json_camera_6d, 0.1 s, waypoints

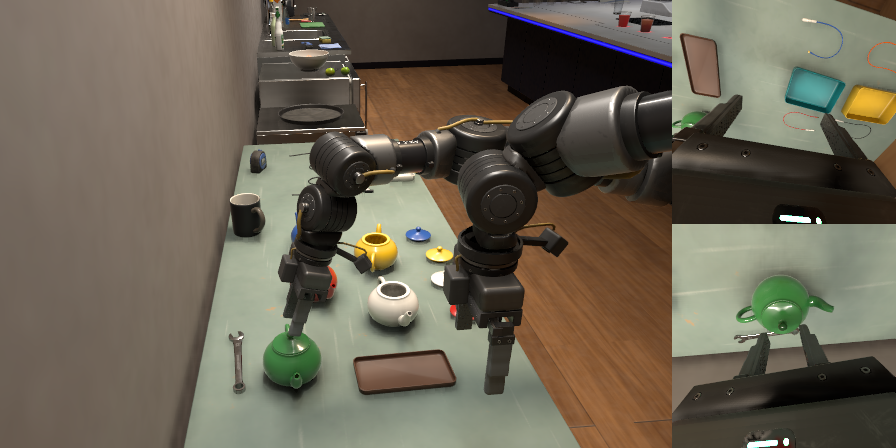R -73 162 969, -28 89 35, 25 42 -87, 42. L 172 152 694, 2 90 44, 8 44 -90, 110. Camera 687, -2 -90 -44
{"right": {"position": [-0.073, 0.162, 0.969], "rotation": [0.926, 0.155, 0.343, 0.253, 0.421, -0.871], "gripper": 0.042}, "left": {"position": [0.172, 0.152, 0.694], "rotation": [0.996, -0.054, 0.066, 0.083, 0.436, -0.896], "gripper": 0.110}}

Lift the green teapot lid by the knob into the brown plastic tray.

{"right": {"position": [-0.079, 0.180, 0.975], "rotation": [0.921, 0.163, 0.353, 0.260, 0.416, -0.872], "gripper": 0.042}, "left": {"position": [0.173, 0.152, 0.694], "rotation": [0.996, -0.054, 0.066, 0.083, 0.436, -0.896], "gripper": 0.110}}
